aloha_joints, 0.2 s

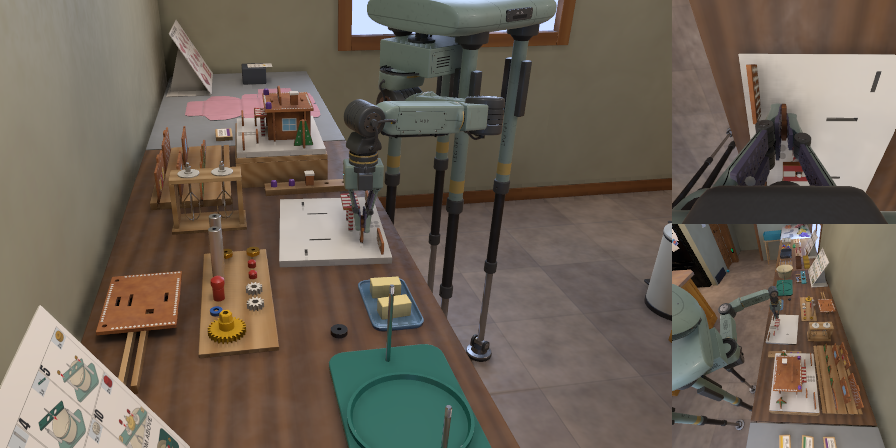R joints -85 99 82 95 80 97 113, 648 314 65, 0 0 -100, 82 -57 0, 5. Torso joints 602. Base. Camera 1472 1233 678, -56 -69 -45, -78 63 1
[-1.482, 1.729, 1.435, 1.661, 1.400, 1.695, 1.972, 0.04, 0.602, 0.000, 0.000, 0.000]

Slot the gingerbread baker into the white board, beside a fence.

[-1.483, 1.721, 1.442, 1.666, 1.407, 1.688, 1.971, 0.00, 0.602, 0.000, 0.000, 0.000]
